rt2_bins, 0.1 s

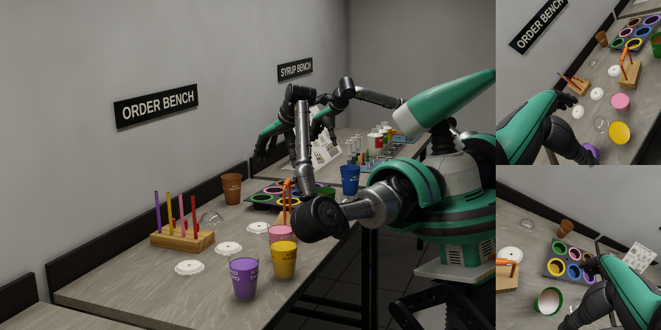R 591 -34 316, 0 0 -100, 100 0 0, 96, tips 15 -12 123, 21 106 124, 4 106 125, -13 107 122, -28 104 102. L 341 386 366, 0 0 -100, -100 0 0, 96, tips 15 12 123, 21 -106 124, 4 -106 125, -13 -107 122, -28 -104 102. Base. Camera -778 1352 751, 77 -59 -26, -62 -79 -5

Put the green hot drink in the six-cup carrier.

0 130 126 111 128 128 128 0 128 128 128 128 128 128 128 128 128 128 128 128 128 128 128 128 128 128 128 128 128 0 128 128 128 128 128 128 128 128 128 128 128 128 128 128 128 128 128 128
